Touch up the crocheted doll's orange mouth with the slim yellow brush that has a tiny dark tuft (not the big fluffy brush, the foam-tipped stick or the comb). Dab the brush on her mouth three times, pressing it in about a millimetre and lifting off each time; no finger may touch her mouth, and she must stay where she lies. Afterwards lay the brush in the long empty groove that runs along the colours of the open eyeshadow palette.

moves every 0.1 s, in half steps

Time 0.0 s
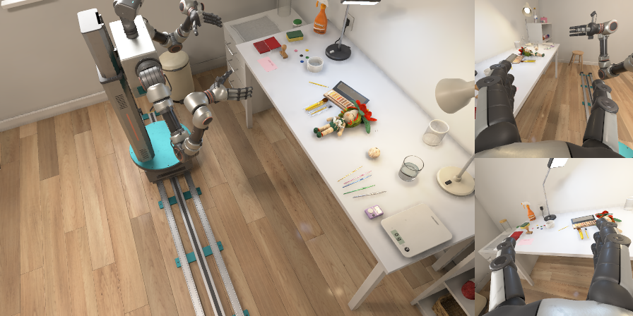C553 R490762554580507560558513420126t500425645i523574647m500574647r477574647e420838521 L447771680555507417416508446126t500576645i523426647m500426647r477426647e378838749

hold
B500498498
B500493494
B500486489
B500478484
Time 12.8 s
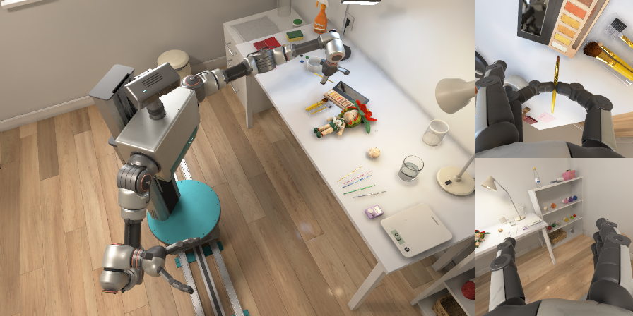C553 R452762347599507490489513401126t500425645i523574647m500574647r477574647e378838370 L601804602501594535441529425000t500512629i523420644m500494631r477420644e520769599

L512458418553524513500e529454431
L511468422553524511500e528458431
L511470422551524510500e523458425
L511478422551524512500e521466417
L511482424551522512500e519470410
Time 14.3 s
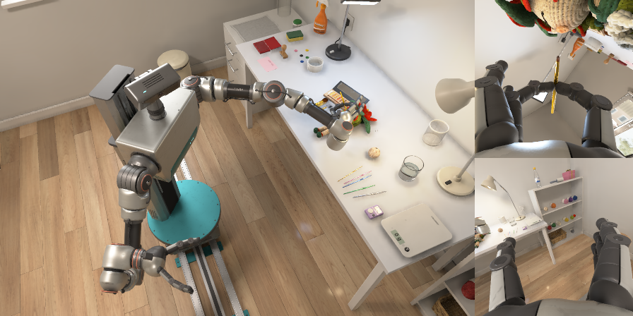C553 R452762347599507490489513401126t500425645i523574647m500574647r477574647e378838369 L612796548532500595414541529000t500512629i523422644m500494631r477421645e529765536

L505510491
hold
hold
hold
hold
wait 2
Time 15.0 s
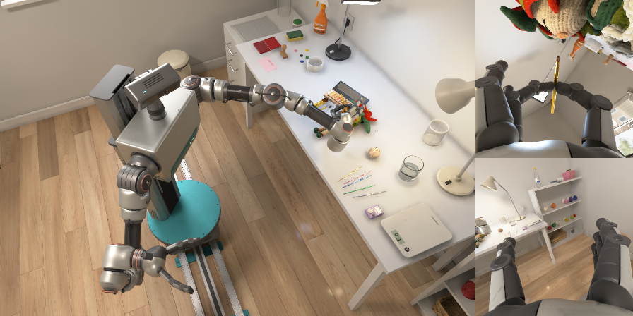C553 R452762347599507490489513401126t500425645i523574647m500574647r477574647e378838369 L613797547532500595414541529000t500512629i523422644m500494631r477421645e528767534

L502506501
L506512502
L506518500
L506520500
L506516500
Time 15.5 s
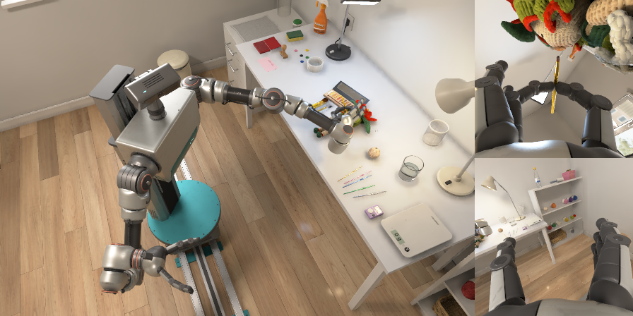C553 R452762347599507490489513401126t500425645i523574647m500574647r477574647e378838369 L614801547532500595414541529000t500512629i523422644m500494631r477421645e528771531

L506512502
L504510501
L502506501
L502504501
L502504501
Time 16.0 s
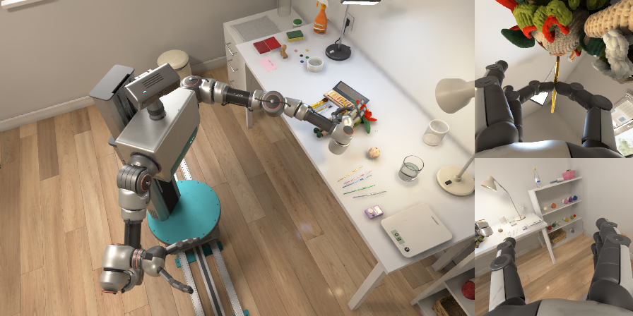C553 R452762347599507490489513401126t500425645i523574647m500574647r477574647e378838369 L615803548532500595414542529000t500512629i523422644m500494631r477421645e527774529

hold
hold
L498498499
L497492497
L494486498
L494484498
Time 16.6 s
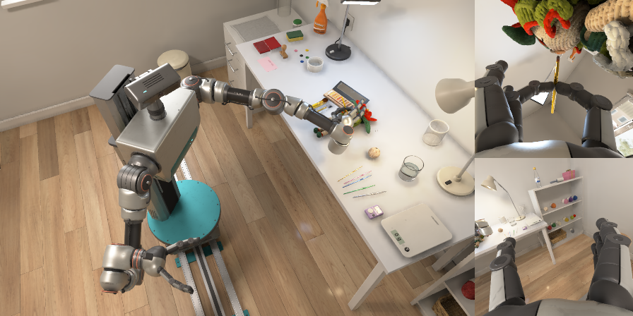C553 R452762347599507490489513401126t500425645i523574647m500574647r477574647e378838369 L614801547532500595414541529000t500512629i523422644m500494631r477421645e527771531

hold
L502502501
L504510501
L506514502
L504512501
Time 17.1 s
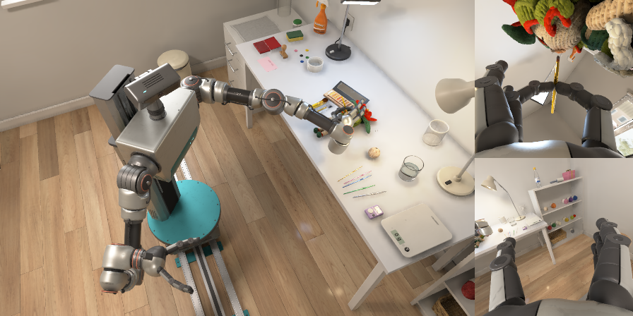C553 R452762347599507490489513401126t500425645i523574647m500574647r477574647e378838369 L614802548532500595414541529000t500512629i523422644m500494631r477421645e527772530

L502508501
L502504501
hold
hold
L498496499t500493495i500501501m500510495
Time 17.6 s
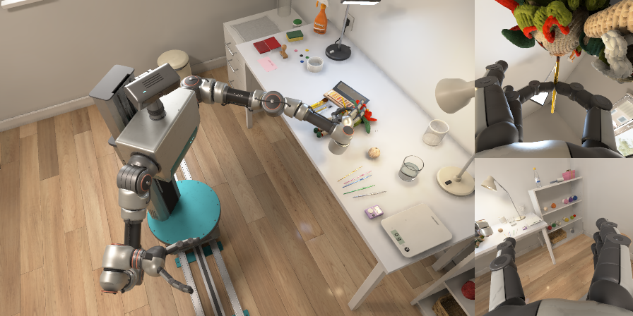C553 R452762347599507490489513401126t500425645i523574647m500574647r477574647e378838369 L615803548532500595414541529000t500512629i523422644m500494631r477421645e527774529

L496490499
L494486498
L494486498
hold
L502502501
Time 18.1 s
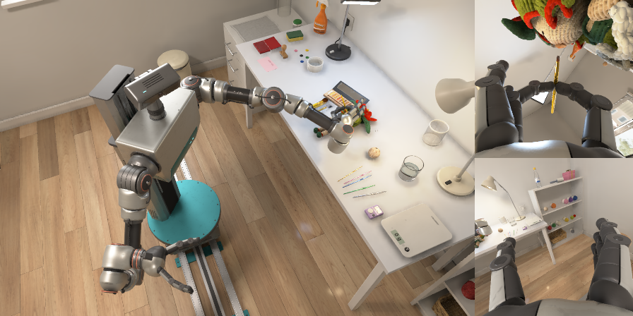C553 R452762347599507490489513401126t500425645i523574647m500574647r477574647e378838369 L614800547532500595414541529000t500512629i523423645m500494631r477421645e528770532

L504510501
L506514502
L506512502
L504508501
hold
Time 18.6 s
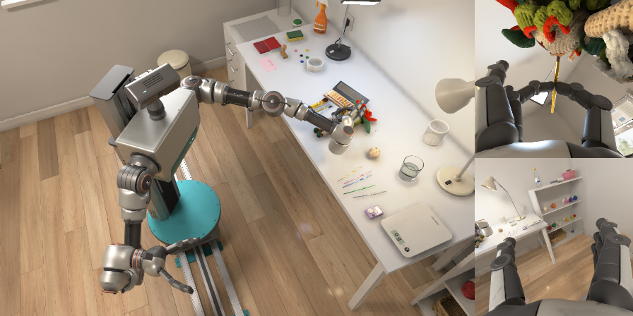C553 R452762347599507490489513401126t500425645i523574647m500574647r477574647e378838369 L615803548532500595414542529000t500512629i523423645m500494631r477421645e527774529

hold
hold
L500504500
L502506501
hold
hold
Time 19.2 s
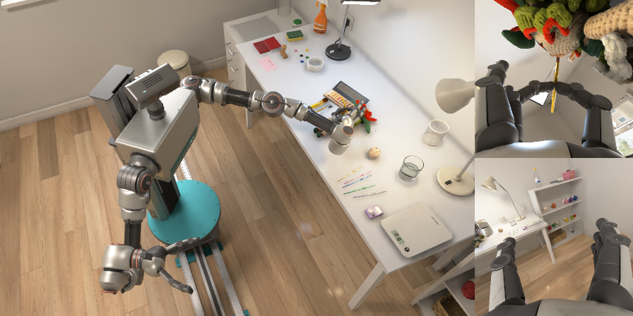C553 R452762347599507490489513401126t500425645i523574647m500574647r477574647e378838369 L615803548532500595414542529000t500512629i523423645m500494631r477421645e527774529

hold
hold
L500504500
L502506501
hold
hold
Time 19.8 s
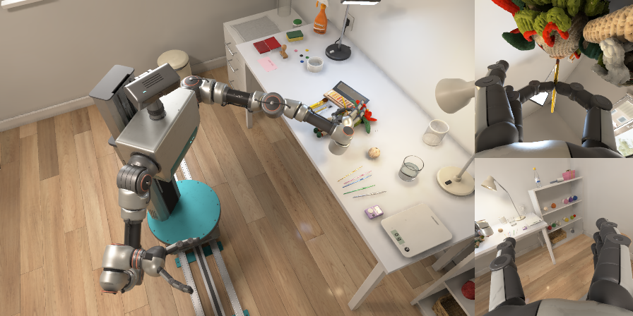C553 R452762347599507490489513401126t500425645i523574647m500574647r477574647e378838369 L615804548532500595414542529000t500512629i523423645m500494631r477421645e527775528

hold
L502504501
L502506501
hold
hold
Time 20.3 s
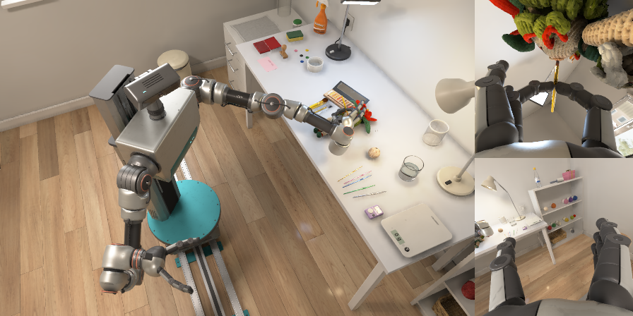C553 R452762347599507490489513401126t500425645i523574647m500574647r477574647e378838369 L615804548532500595414542529000t500512629i523423645m500494631r477421645e526776528

hold
L495484503
L490466506494500500500
L490458520476496497500
L492462529460494495500
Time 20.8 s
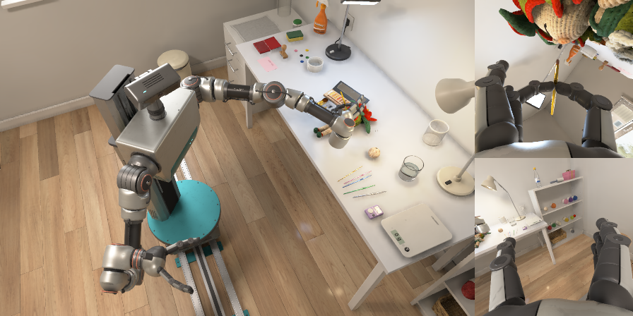C553 R452762347599507490489513401126t500425645i523574647m500574647r477574647e378838369 L614799549531507595414544525000t500512629i523423645m500494631r477421645e529766536

L499472533450492494500
L504482537444492493500
L508490540442492492500
L507496541444492493500
L507502541444492493500
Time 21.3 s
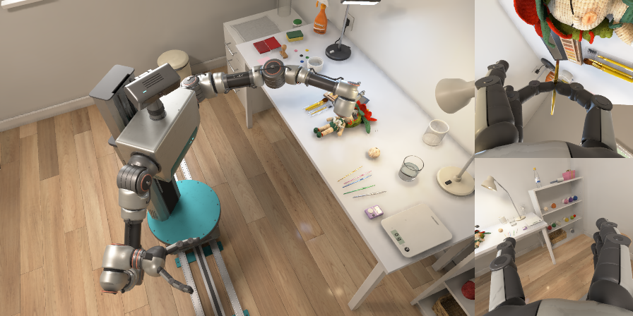C553 R452762347599507490489513401126t500425645i523574647m500574647r477574647e378838369 L615795560526556579417555489000t500512629i523423645m500494631r477421645e529754556

L508508540443492495500
L510512540443494495500
L511516543444492493500
L510524544444492493500
L510534544444494493500
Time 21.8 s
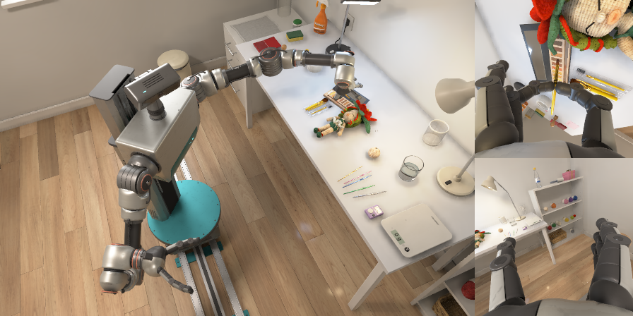C553 R452762347599507490489513401126t500425645i523574647m500574647r477574647e378838369 L617800570526587542422545456000t500512629i523423645m500494631r477421645e526754577

L511546543446494493500
L510556540454494493500
L506562531470496496500
L505560520484498498500
L502546509
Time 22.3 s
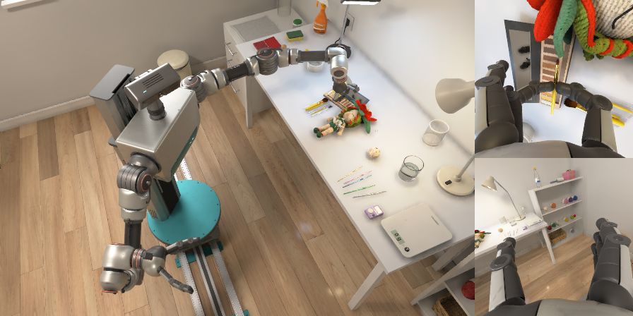C553 R452762348599507490489513401126t500425645i523574647m500574647r477574647e378838369 L619814578529595515426532441000t500512629i523423645m500494631r477421645e523764592

L499530502
L500514500
hold
hold
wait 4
L500514500495502496500
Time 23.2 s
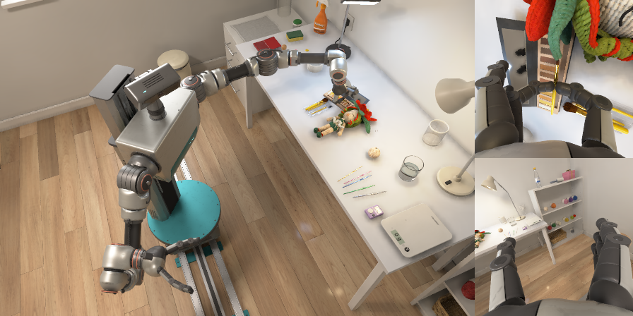C553 R452762347599507490489513401126t500425645i523574647m500574647r477574647e378838369 L619818578529594514426532441000t500512629i523423645m500494631r477421645e523766592

L499528502490504491500
L499532504
L499528502497502497500
L501522498
L501514498
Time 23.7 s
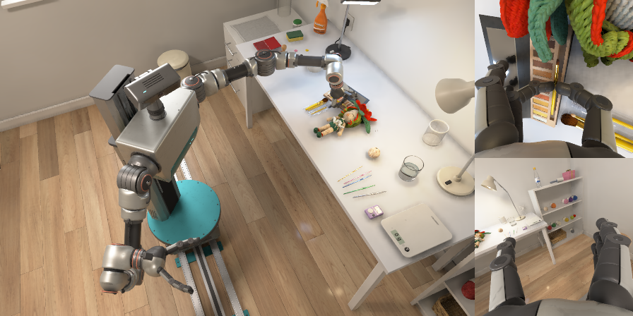C553 R452762347599507490489513401126t500425645i523574647m500574647r477574647e378838369 L619826578533594510426532441000t500512629i523423645m500494631r477421645e520770597

L500508500
hold
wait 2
L500498500t500497498m500505497
Lt500499500m500501500
L500496500t500501500m500499500
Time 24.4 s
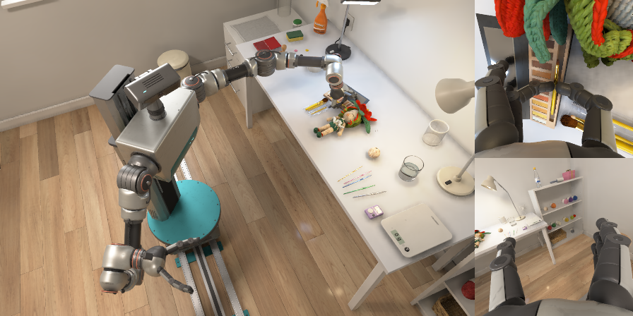C553 R452762347599507490489513401126t500425645i523574647m500574647r477574647e378838369 L619826578533594510426532441000t500512629i523423645m500494632r477421645e520770597

Lt500502500m500498500
L500496500t500503500m500497500
L500494500t500508500i500488494m500490500r500488493
L500486500t500512500i500486492m500486499r500486492
L498474499t500512500i500486492m500486499r500486492
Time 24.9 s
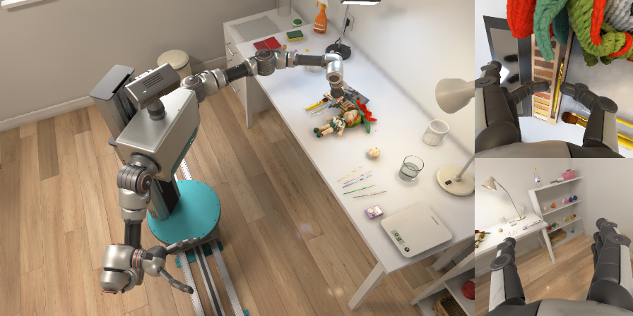C553 R452762347599507490489513401126t500425645i523574647m500574647r477574647e378838369 L619823578533594510426532441020t500520629i523412640m500483631r477411639e520770597

L496456499t500507500i500487491r500487491
L490440499i500489492r500490492
L478426498499502496500i500491493r500494495
L466416497499502489500t500501500r500496496
L448414494498502485500
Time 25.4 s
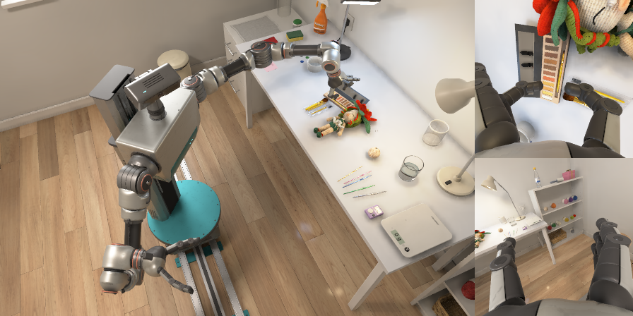C553 R452762347599507490489513401126t500425645i523574647m500574647r477574647e378838369 L613804577539592509427537442031t500525629i523398630m500476631r477401632e516763604

L436420493497502482500i500499499r500496497
L434436492496502484500r500498498
L438454493499502489500r500496496
L454474493499502496500r500498498
L472486496498502499500
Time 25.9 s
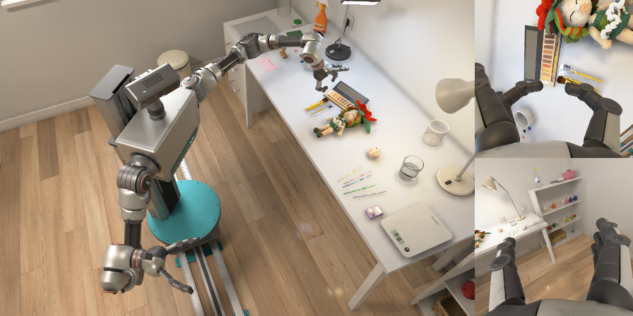C553 R452762347599507490489513401126t500425645i523574647m500574647r477574647e378838369 L598790576549587507431544442032t500526629i523398629m500476631r477398629e505761619

L486496498
L496500499500500500500
hold
hold
hold
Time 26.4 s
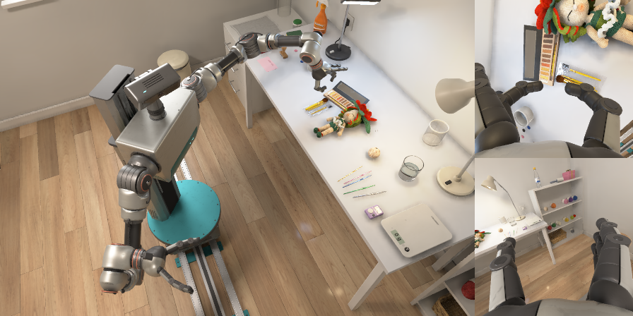C553 R452762347599507490489513401126t500425645i523574647m500574647r477574647e378838369 L597790575550587506431544442032t500526629i523398629m500476631r477397629e504761620

hold
hold
hold
hold
hold
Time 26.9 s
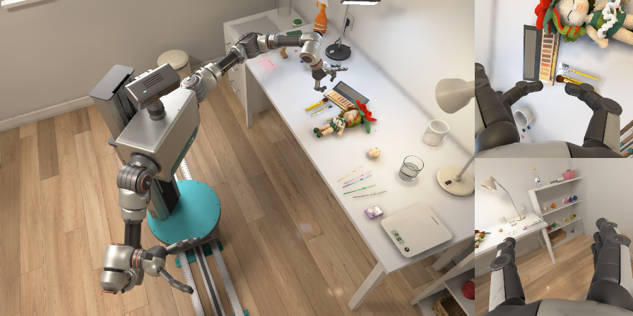C553 R452762347599507490489513401126t500425645i523574647m500574647r477574647e378838369 L597790575549587506431544442032t500526629i523398629m500476631r477397629e504761620

done
